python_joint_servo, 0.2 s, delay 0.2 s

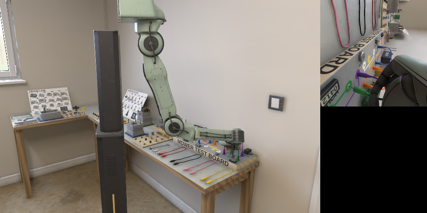R joints 6 10 74 62 -80 -157, 602 147 89, 68 43 -59, -53 85 0, 0, tips 23 46 129, 25 62 132, 9 54 75, -14 52 67. Torso joints 799. Base. Camera -58 -1091 671, 16 96 -23, 99 -16 0
arm.servo_j([0.113, 0.174, 1.299, 1.090, -1.395, -2.745])
arm.gripper.move(0.000)
arm.move_thumb(0.023, 0.046, 0.129)
arm.move_index(0.025, 0.062, 0.132)
arm.move_middle(0.009, 0.054, 0.075)
arm.move_ring(-0.014, 0.052, 0.067)
torso.move(0.799)
base.move(0.000, 0.000, 0.000)

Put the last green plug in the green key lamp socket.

arm.servo_j([0.114, 0.164, 1.301, 1.091, -1.393, -2.752])
arm.move_thumb(0.024, 0.059, 0.122)
arm.move_index(0.028, 0.049, 0.123)
